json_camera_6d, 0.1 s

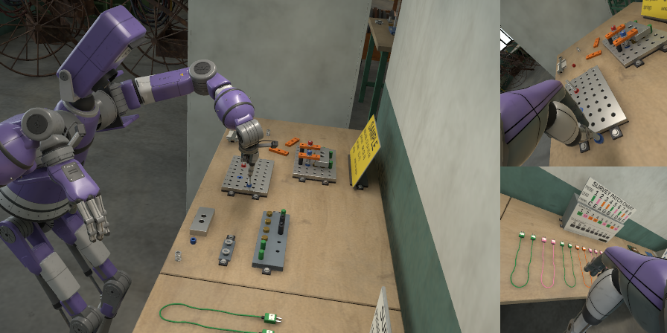R -351 116 1059, -7 87 48, 76 36 -54, 96, tips 15 -12 123, 21 106 124, 4 106 125, -13 107 122. L 2 16 1705, -7 87 48, -2 48 -88, 0, tips 15 -38 125, 16 -56 126, 7 -45 63, -10 -43 56. Base. Camera 954, 7 -87 -48
{"right": {"position": [-0.351, 0.116, 1.059], "rotation": [0.650, -0.330, 0.684, 0.757, 0.362, -0.545], "gripper": 0.096, "thumb": [0.015, -0.012, 0.123], "index": [0.021, 0.106, 0.124], "middle": [0.004, 0.106, 0.125], "ring": [-0.013, 0.107, 0.122]}, "left": {"position": [0.002, 0.016, 1.705], "rotation": [0.998, 0.066, 0.019, -0.015, 0.481, -0.877], "gripper": 0.000, "thumb": [0.015, -0.038, 0.125], "index": [0.016, -0.056, 0.126], "middle": [0.007, -0.045, 0.063], "ring": [-0.010, -0.043, 0.056]}, "base": [0.000, 0.000, 0.000]}

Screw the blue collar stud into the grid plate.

{"right": {"position": [-0.351, 0.115, 1.059], "rotation": [0.650, -0.330, 0.684, 0.757, 0.361, -0.545], "gripper": 0.096, "thumb": [0.015, -0.012, 0.123], "index": [0.021, 0.106, 0.124], "middle": [0.004, 0.106, 0.125], "ring": [-0.013, 0.107, 0.122]}, "left": {"position": [-0.006, -0.001, 1.730], "rotation": [0.986, -0.015, 0.164, 0.151, 0.486, -0.861], "gripper": 0.000, "thumb": [0.018, -0.054, 0.119], "index": [0.019, -0.040, 0.119], "middle": [0.007, -0.045, 0.063], "ring": [-0.010, -0.043, 0.056]}, "base": [0.000, 0.000, 0.000]}
